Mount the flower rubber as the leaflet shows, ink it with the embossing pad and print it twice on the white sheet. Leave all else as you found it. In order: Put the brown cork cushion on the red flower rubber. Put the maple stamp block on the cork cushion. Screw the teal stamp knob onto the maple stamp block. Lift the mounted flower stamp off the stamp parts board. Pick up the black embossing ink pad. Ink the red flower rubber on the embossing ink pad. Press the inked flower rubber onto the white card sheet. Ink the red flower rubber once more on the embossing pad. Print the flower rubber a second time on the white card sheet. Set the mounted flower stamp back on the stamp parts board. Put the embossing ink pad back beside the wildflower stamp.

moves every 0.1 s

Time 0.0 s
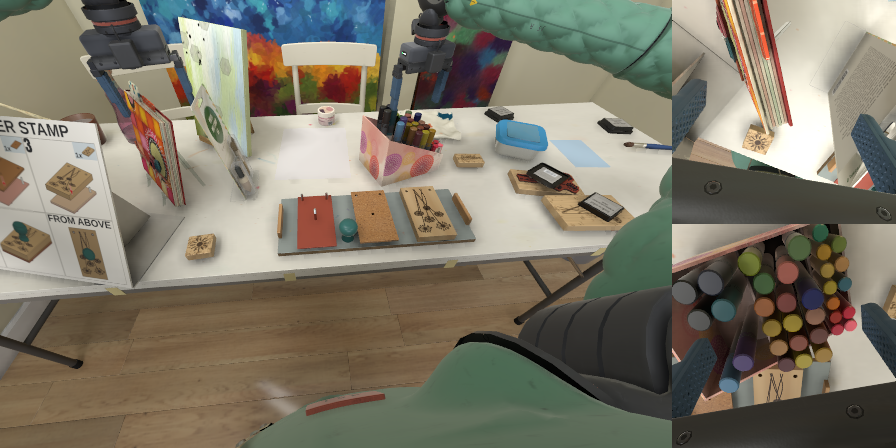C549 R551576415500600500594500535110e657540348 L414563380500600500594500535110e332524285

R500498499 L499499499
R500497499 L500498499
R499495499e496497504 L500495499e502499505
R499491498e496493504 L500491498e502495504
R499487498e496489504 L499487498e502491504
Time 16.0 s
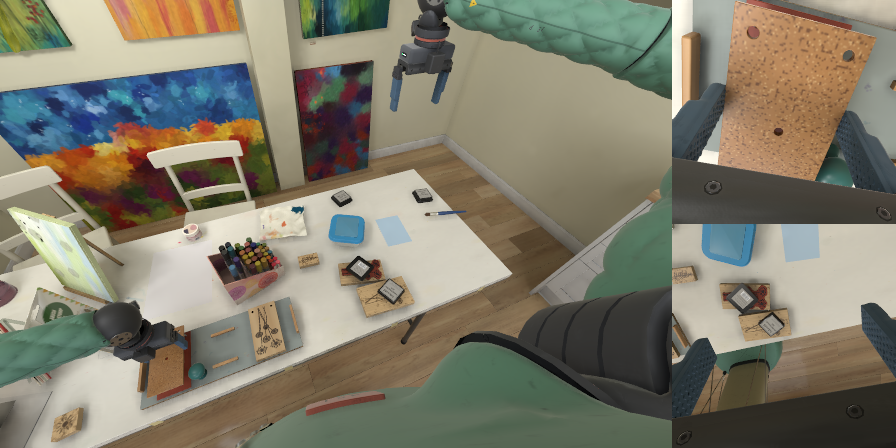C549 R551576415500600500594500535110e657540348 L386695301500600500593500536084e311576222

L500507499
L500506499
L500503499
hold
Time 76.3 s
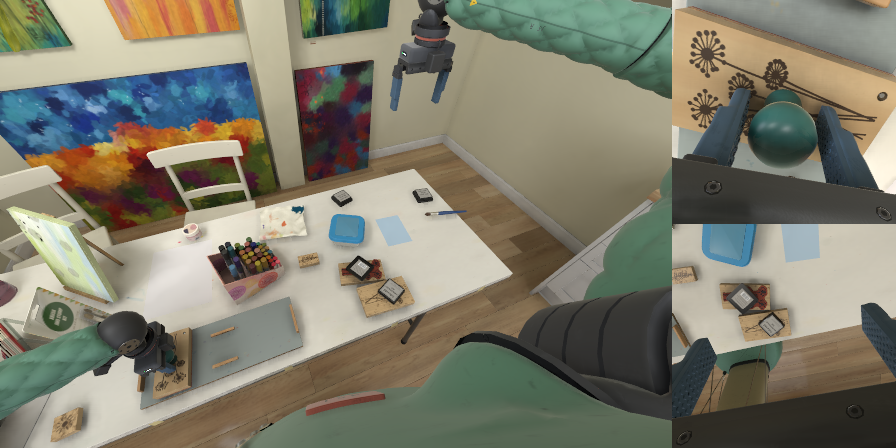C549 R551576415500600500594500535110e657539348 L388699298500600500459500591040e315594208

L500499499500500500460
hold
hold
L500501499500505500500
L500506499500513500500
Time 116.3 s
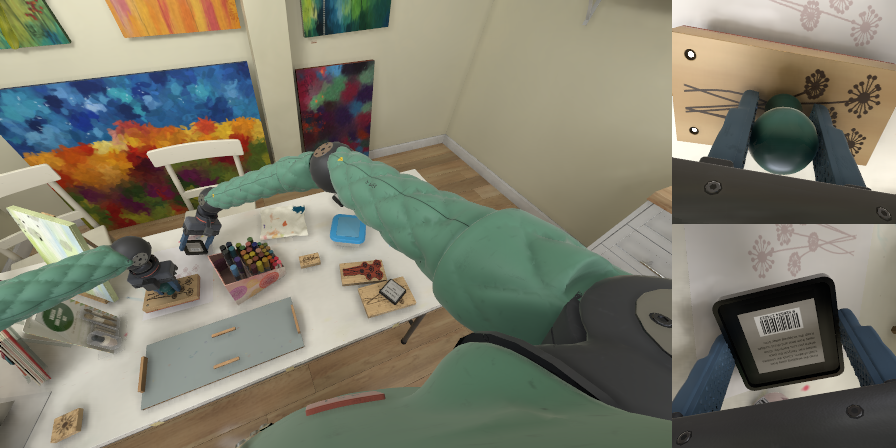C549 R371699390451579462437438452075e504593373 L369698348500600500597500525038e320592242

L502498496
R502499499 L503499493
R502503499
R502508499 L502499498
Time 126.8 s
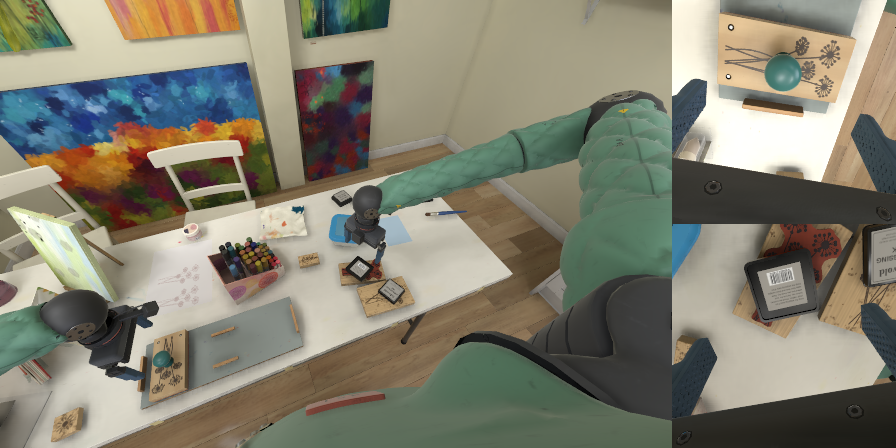C549 R524673372500600500575500434110e637563367 L387670296500600500530500405110e311571205

done
